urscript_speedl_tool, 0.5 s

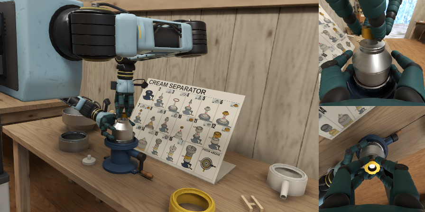R -119 249 909, 0 100 0, 37 0 -93, 10, tips 19 -12 130, 19 14 130, -19 15 130, -19 -14 130. L -121 321 910, 77 17 -62, -63 0 -78, 84, tips 19 50 131, 19 -50 132, -19 -50 132, -19 51 132. Base. Camera 473, 2 22 97, 100 -9 0

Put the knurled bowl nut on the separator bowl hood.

speedl(in_tool([0.000, 0.000, 0.005, 0.00, 0.00, 0.00]), a=5) # right
rq_move(255) # right
set_thumb([0.000, 0.000, 0.000]) # right
set_index([0.000, 0.000, 0.000]) # right
set_middle([0.000, 0.000, 0.000]) # right
set_ring([0.000, 0.000, 0.000]) # right
speedl(in_tool([-0.006, -0.001, 0.001, 0.00, 0.00, 0.00]), a=5) # left
rq_move(64) # left
set_thumb([0.000, 0.000, 0.000]) # left
set_index([0.000, 0.000, 0.000]) # left
set_middle([0.000, 0.002, -0.001]) # left
set_ring([0.000, -0.002, 0.000]) # left
set_base([0.000, 0.000, 0.000])
